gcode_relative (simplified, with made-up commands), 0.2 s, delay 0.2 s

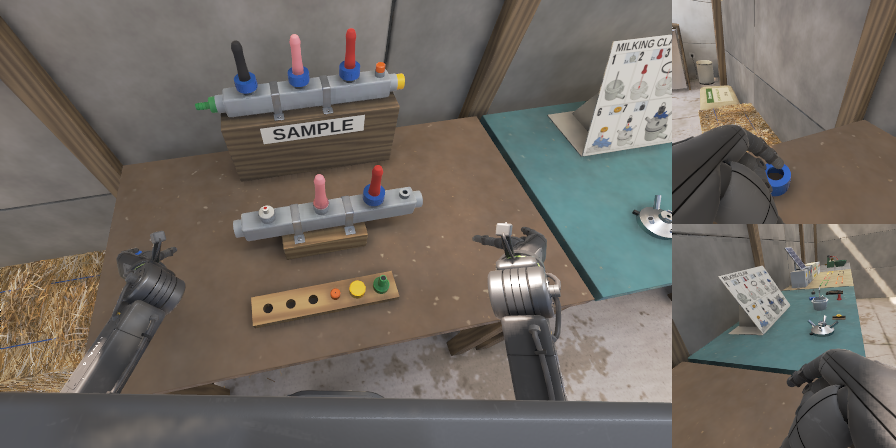R 430 -311 186, 73 16 -67, 21 -98 0, 60, tips 13 -11 103, 13 88 104, 5 37 62, -9 33 55, -18 32 51. L 430 397 99, 71 2 -71, 4 -100 1, 46, tips 12 1 105, 13 -79 105, 5 -36 62, -8 -34 55, -18 -33 50. Base. Head 1 58. Camera 120 1 711, 53 1 -85, 1 -100 0

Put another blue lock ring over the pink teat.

T1 G91 G1 X0.0 Y0.0 Z0.0 A0.0 B0.0 C0.0 S59.9
T2 G91 G1 X-0.2 Y20.1 Z-13.7 A0.2 B0.1 C2.0 S46.0
